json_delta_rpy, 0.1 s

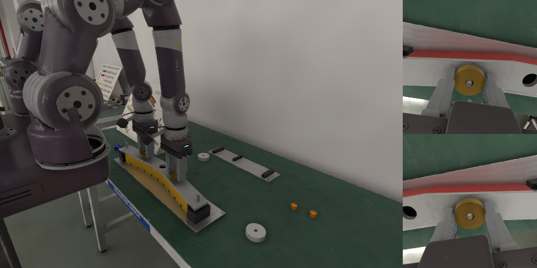R 326 -158 84, 0 0 -100, 0 -100 0, 42. L 329 32 84, -1 0 -100, 1 -100 0, 42. Base. Camera -27 -653 453, 63 69 -37, 74 -67 2

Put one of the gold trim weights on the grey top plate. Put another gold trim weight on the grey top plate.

{"right": {"position": {"x": 0.2, "y": -0.4, "z": -2.9}, "grip": 0.34}, "left": {"position": {"x": 0.0, "y": 0.1, "z": -3.1}, "grip": 0.34}}
